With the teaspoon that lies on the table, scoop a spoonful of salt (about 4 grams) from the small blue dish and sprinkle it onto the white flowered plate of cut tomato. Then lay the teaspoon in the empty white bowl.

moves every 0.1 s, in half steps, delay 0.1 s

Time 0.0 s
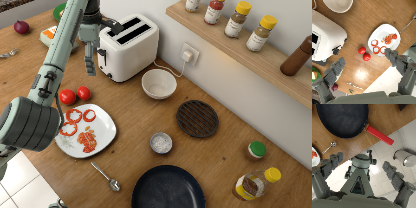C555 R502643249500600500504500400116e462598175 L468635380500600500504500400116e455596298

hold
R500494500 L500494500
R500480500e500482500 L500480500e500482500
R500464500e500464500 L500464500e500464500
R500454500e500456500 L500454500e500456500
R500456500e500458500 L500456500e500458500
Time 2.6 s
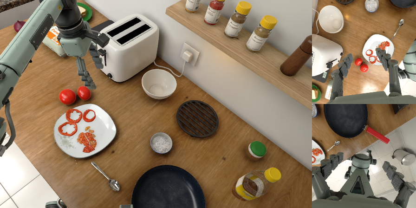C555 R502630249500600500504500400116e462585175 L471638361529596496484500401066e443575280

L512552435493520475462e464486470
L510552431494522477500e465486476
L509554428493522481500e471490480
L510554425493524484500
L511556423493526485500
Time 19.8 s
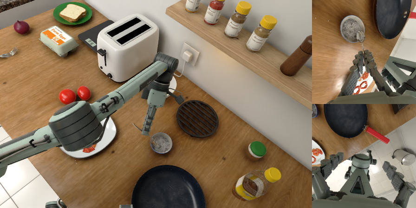C555 R502630249500600500504500400116e462585175 L514674340484585450499449414006e473605304

L502514499495496502500
L501518502495496502500
L501520502494496501500
L503520503494496496500
L505518506494498492500
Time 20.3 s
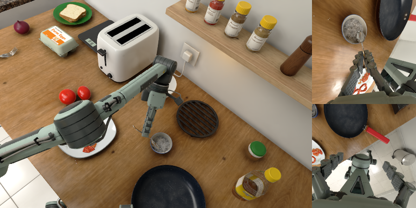C555 R502630249500600500504500400116e462585175 L515678340486582445502444417006e474608307

L507514510494500487500
L509512511493500485500
L511510510494500487500e492498526
L514508511497500488500
L515504513498500490500
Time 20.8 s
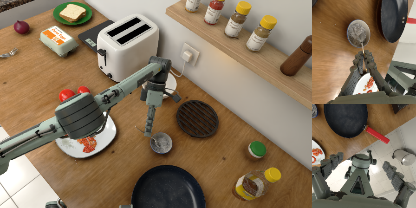C555 R502630249500600500504500400116e462585175 L517681343495580440495440420006e473608313

L514504511499502489500
L511506510503504488500
L508506507508506483500
L506504504513508481500
L503504501517510479500
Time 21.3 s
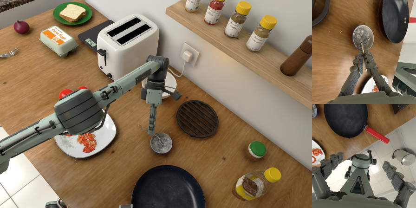C555 R502630249500600500504500400116e462585175 L520683345505584445481447417006e472607313

L500504500523512478500
L500504500525512478500
L499502498525512478500
L497502499528512479500
L497502499528512480500
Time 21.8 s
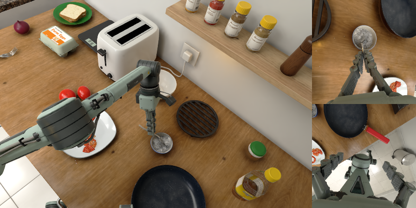C555 R502630249500600500504500400116e462585175 L520684345517591463464471411006e469598299

L499500498528510480500
L499500498528510480500e479474450
L499500498526510479500
L497500499525510478500
L496502500521508475500
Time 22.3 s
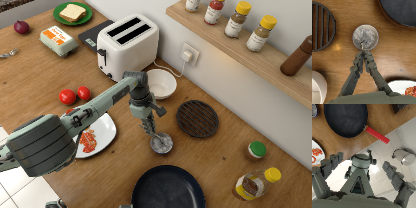C555 R502630249500600500504500400116e462585175 L520684345534593485453503412006e463591286

L495502498518506472500
L493500499510504469500
L490498498501502469500
L490496498495500469500e475474536
L493494499490500469500e486486533
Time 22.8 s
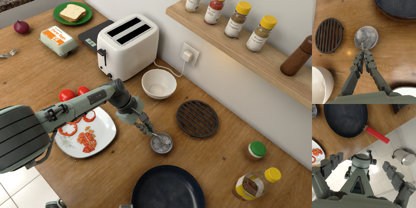C555 R502630249500600500504500400116e462585175 L518684344559580490455522414006e455583288

L496494500491500476500
L498496501494500483500
hold
hold
hold
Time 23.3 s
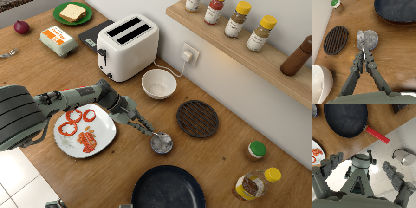C555 R502630249500600500504500400116e462585175 L517683344569571486458524413006e454582294

hold
hold
hold
L489498501
L478496499498502501500
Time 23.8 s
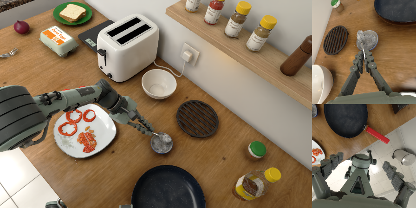C555 R502630249500600500504500400116e462585175 L515683344569571486458524413006e453582294

L461492502
L446490503498504501500
L431490503497506503500
L420494503496506506500
L413498507496506506500
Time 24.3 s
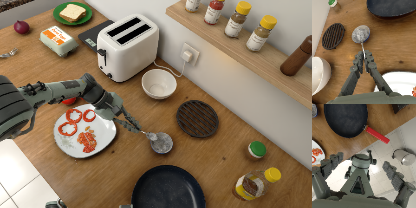C555 R502630249500600500504500400116e462585175 L500681345567572482454521414006e447578296

L407500508496506506500e468482526
L404500507496506506500
L403502505496506506500
L403504505495506509500e503504516
L406502506495506509500e509508516
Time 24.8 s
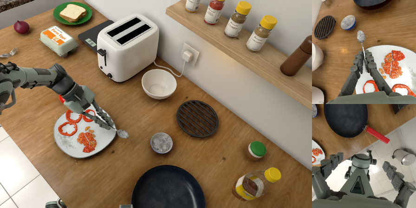C555 R502630249500600500504500400116e462585175 L474681347562575477449516416006e441574302

L408502507495508509500
L408502507496508511500
L417500505495506518500
L429498504494504525500
L445498505494504531500
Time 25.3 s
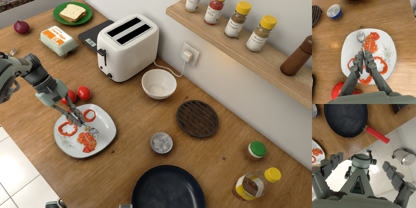C555 R502630249500600500504500400116e462585175 L451681348551581470443505418006e441575306

L459496506495502537500e539520475
L479492507498502538500
L497486508500502538500
L505486506501500537500
L504488505504500533500
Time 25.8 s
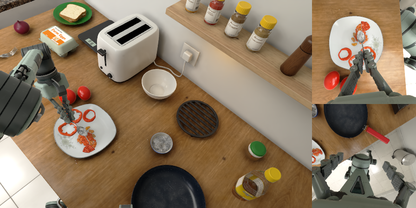C555 R502630249500600500504500400116e462585175 L446678350519593468444484419006e454583296

L495488504504500527500
L486488504503500525500
L485490507502500523500
L490490511502500523500
L500490520502500523500e522522501
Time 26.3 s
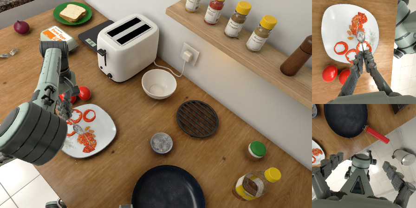C555 R502630249500600500504500400116e462585175 L443674352494596471450472418006e463590290

L510492526501500522500
L512494527501500522500
L509494524503500521500
L497492517503500521500
L487490510502500519500
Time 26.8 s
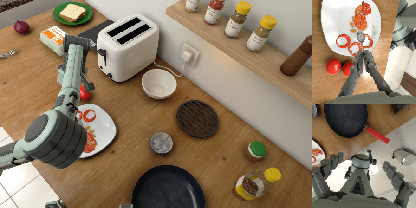C555 R502630249500600500504500400116e462585175 L444672358474593473457464417006e469598292

L485492507500500520500
L488492508501500522500e513520500
L498494514504500523500e510514507
L510494522503500521500e512518512
L517494523501500522500e519530518
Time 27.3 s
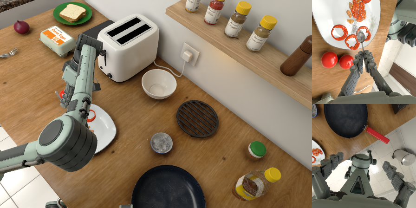C555 R502630249500600500504500400116e462585175 L444670362456586475465457417006e473603294

L519494522500500524500e521536517
L517494514502500528500e522542510
L511494506501500530500e522544501
L508496498503502531500e523546494
L506496495504500529500e521542488
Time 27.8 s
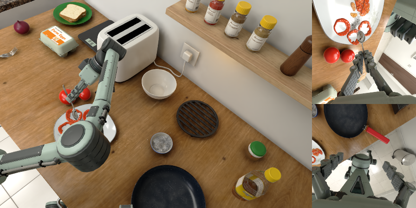C555 R502630249500600500504500400116e462585175 L448669365434571477477451416006e479614295

L504498494504500523500e514532492
L503498497504500514500
hold
hold
hold
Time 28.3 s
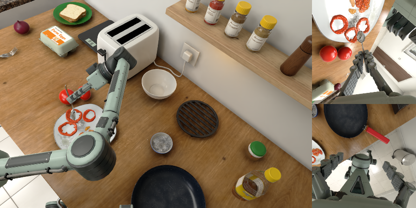C555 R502630249500600500504500400116e462585175 L448668364428566478482451415006e481619294

hold
hold
hold
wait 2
L505498502499498498500
L512494508498496495500
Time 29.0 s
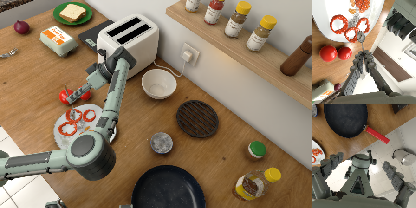C555 R502630249500600500504500400116e462585175 L449668364428566477482451415006e481619294

L522490514497492488500
L532488516496488482500
L537486518498486477500
L541484518501484473500
L543484518503482472500
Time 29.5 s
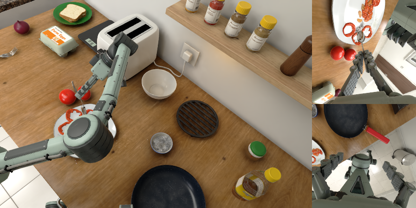C555 R502630249500600500504500400116e462585175 L457665369444577469483453414006e478613304

L542486516505482473500e479466525
L541486512510482473500e472454515
L543484511512482473500e468450508
L544484510514480474500e476462500
L550486512517480475500e487476491
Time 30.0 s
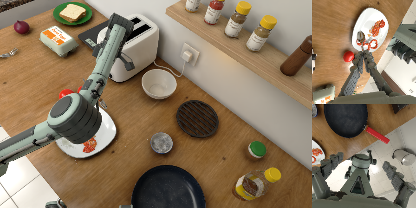C555 R502630249500600500504500400116e462585175 L469660372471590469489464407006e471603308

L557490518520480477500e495488489
L564494526521480479500e499496494
L570498534523480483500e504504498
L577500538524480485500
L581500538525480487500
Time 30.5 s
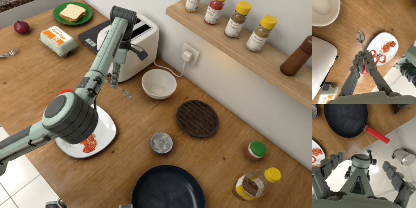C555 R502630249500600500504500400116e462585175 L490659381494599487504487401006e471603307

L582502540525480488500
L583506541526482490500
L584510543525484493500
L579516543522486494500
L570526543515488495500
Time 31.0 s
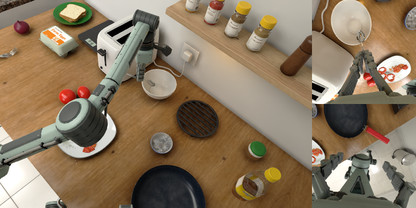C555 R502630248500600500504500400116e462585175 L512661392501600508519508402006e476611310

L552542536510492498500
L536554525508496498500
L519560513
L506558504
L501548502
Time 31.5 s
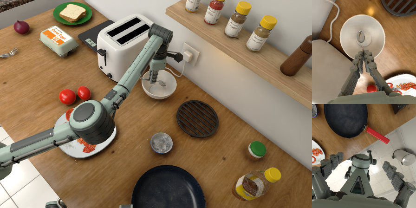C555 R502630249500600500504500400116e462585175 L519676396501599512522512403006e479621314

L500532500
L499518498
L500508500
L500504500
hold
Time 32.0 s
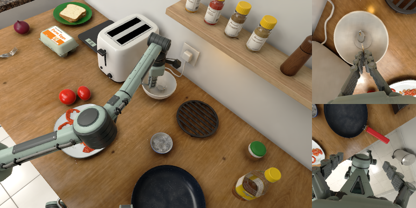C555 R502630249500600500504500400116e462585175 L519679396501599512522512403006e480623313

hold
hold
L500500500500500500516
hold
hold
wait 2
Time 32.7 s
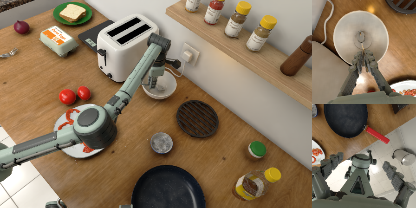C555 R502630249500600500504500400116e462585175 L519679396501599512522512403022e480623313

hold
L500496500
L500490500
L500478500
L500464500
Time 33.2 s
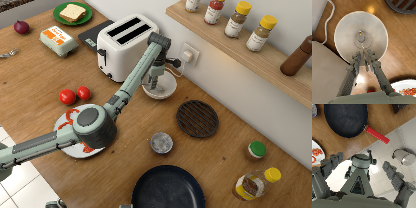C555 R502630249500600500504500400116e462585175 L519677396501599512522512403022e479622313

L496452495
L490446487
L482444475
L470446463
L465452457
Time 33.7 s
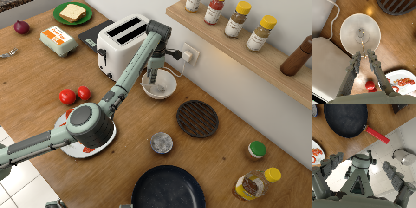C555 R502630249500600500504500400116e462585175 L515663391502599513522512403022e478615308

L465460457
L471472465
L479484474
L489492485
hold
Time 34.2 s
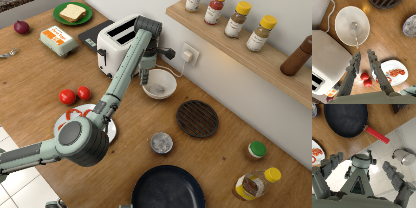C555 R502630249500600500504500400116e462585175 L508656383502599513522512403022e477610297

hold
L500500500
hold
hold
hold
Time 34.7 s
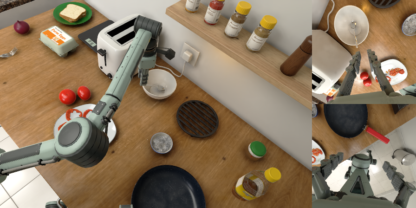C555 R502630249500600500504500400116e462585175 L508656383501599513522512403022e477610297

hold
hold
hold
hold
hold
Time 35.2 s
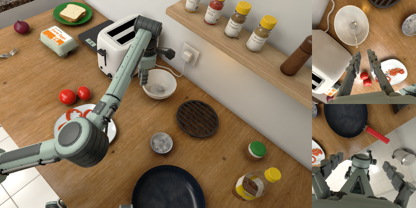C555 R502630249500600500504500400116e462585175 L508656383501599512522512403022e477610297

done
